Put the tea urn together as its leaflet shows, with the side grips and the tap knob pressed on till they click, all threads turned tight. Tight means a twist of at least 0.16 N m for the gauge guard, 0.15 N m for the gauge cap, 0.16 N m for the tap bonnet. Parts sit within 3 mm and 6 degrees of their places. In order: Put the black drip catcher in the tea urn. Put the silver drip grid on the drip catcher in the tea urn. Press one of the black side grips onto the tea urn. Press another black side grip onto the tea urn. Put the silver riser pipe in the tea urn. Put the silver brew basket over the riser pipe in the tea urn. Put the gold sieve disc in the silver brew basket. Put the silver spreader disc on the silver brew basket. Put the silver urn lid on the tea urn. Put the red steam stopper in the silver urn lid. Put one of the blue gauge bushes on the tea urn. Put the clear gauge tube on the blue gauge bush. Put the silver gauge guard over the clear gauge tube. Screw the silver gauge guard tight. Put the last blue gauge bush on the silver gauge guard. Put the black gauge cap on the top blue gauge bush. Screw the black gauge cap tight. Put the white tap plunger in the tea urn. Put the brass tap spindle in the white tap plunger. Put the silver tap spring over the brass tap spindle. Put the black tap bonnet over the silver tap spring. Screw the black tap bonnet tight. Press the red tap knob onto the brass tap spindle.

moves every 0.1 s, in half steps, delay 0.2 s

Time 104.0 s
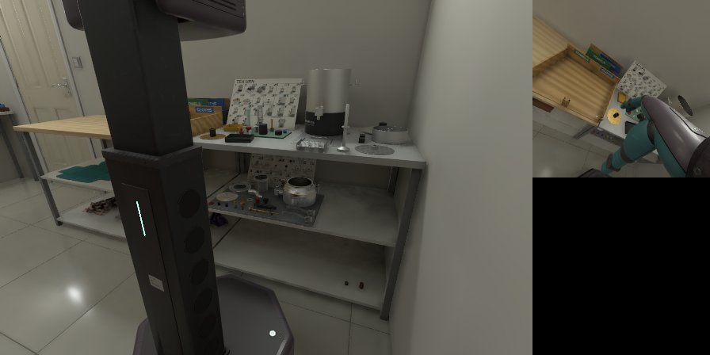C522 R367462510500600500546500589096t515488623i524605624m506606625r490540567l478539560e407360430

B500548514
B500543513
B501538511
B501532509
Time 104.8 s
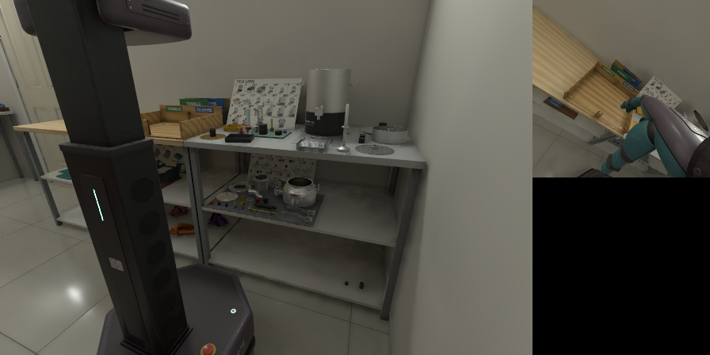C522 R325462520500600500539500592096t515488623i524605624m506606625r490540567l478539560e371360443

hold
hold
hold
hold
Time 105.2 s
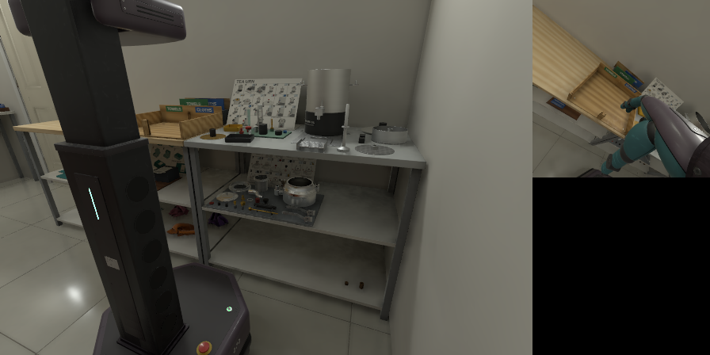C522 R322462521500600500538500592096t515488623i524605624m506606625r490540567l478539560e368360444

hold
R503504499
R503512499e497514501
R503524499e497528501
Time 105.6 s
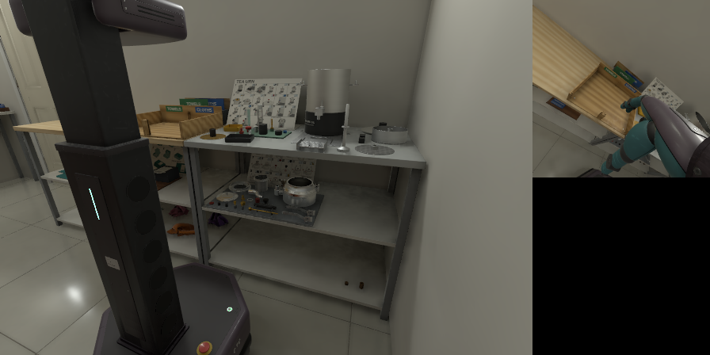C522 R322462521500600500538500592096t515488623i524605624m506606625r490540567l478539560e368360444

R503536499e500540500
R503546499e500550500
R503556499e497556501
R503564499e493560502
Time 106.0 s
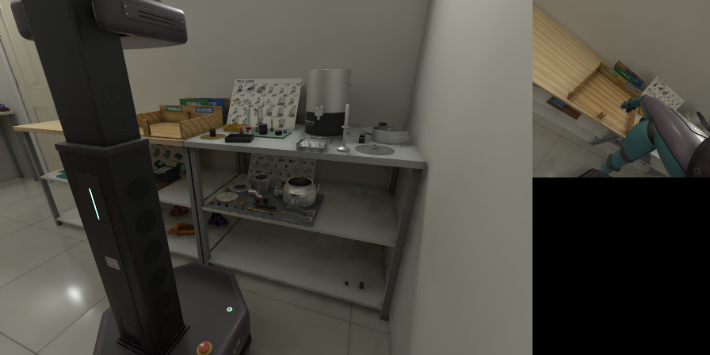C522 R322466521500600500538500592096t515488623i524605624m506606625r490540567l478539560e367363444

R503560499e493560502
R503560499e495558502
R503552499e497556501
R503554499e497556501
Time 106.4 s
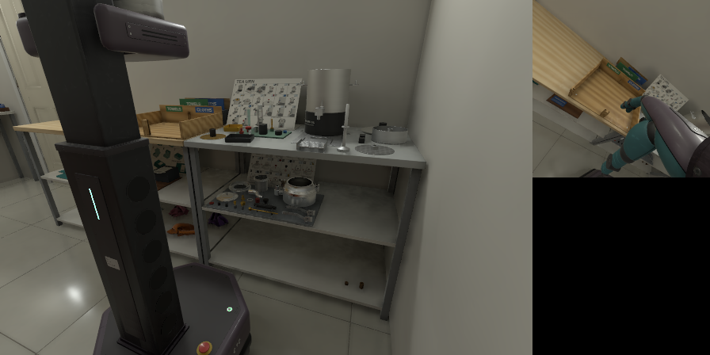C522 R322476521500600500538500592096t515488623i524605624m506606625r490540567l478539560e367373444

R503550499e500556500
R501552498e500558500
R501554498e499558502
R501556498e497558501
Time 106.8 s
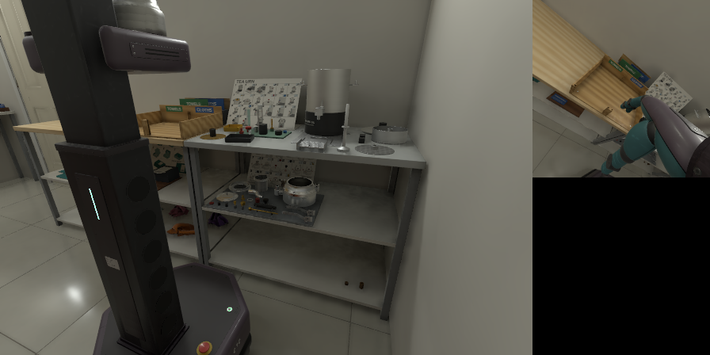C522 R322485521500600500538500592096t515488623i524605624m506606625r490540567l478539560e367382444

R503554499e497558501
R503556499e497558501
R503554499e498556499
R503554499e497556501
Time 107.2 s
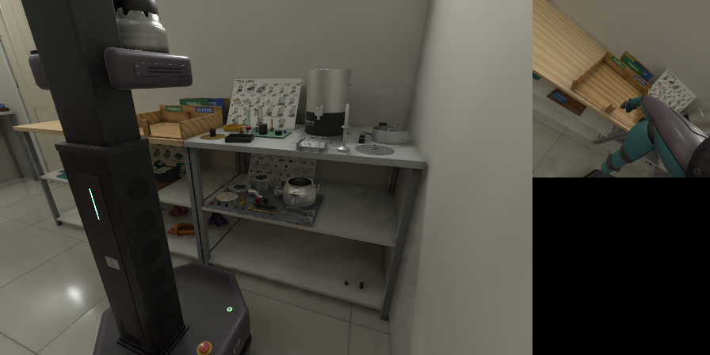C522 R322494521500600500538500592096t515488623i524605624m506606625r490540567l478539560e367391444

R503550499e497556501
R503552499e499556502
R503554499e497558501
R503556499e497558501
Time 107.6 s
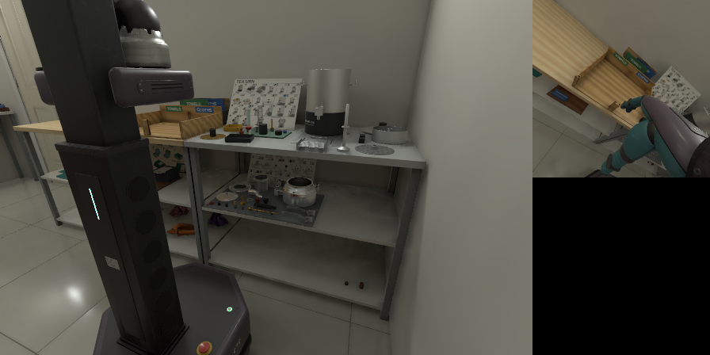C522 R322503521500600500538500592096t515488623i524605624m506606625r490540567l478539560e367400444

R503556499e497558501
R501552498e497556501
R501550498e497554501
R501548498e497554501
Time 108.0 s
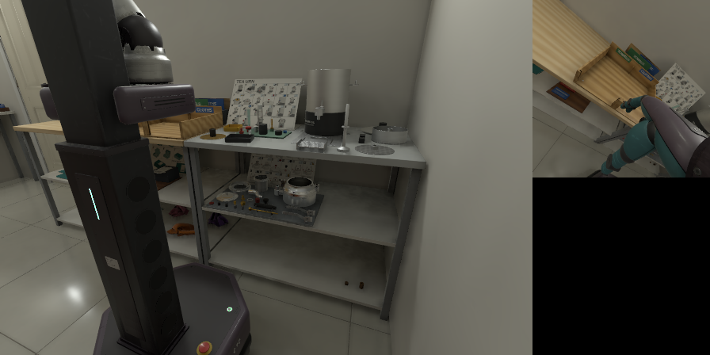C522 R322512521500600500538500592096t515488623i524605624m506606625r490540567l478539560e367409444

R503546499e500552500
R503540499e504550499
R503530499e504542499
R503520499
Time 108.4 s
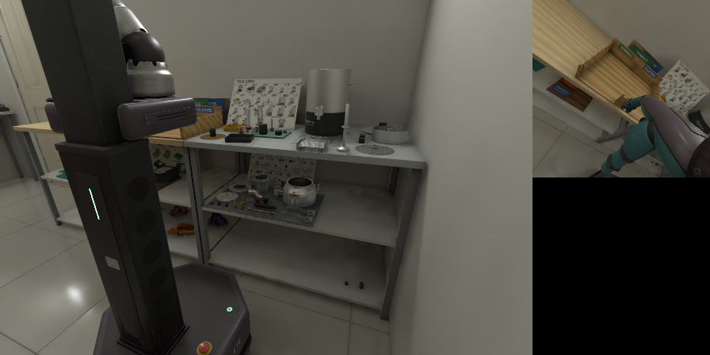C522 R322520520500600500538500592096t515488623i524605624m506606625r490540567l478539560e367417444

hold
hold
hold
hold
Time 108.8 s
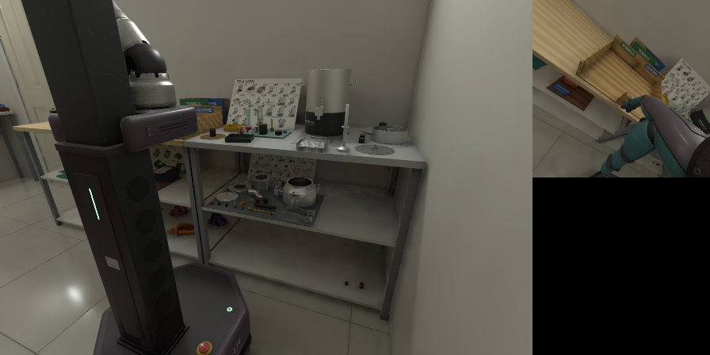C522 R322524520500600500538500592096t515488623i524605624m506606625r490540567l478539560e368422444

hold
R521492501t500501500m500499500
R544484503499498502500
R579472504501496503500
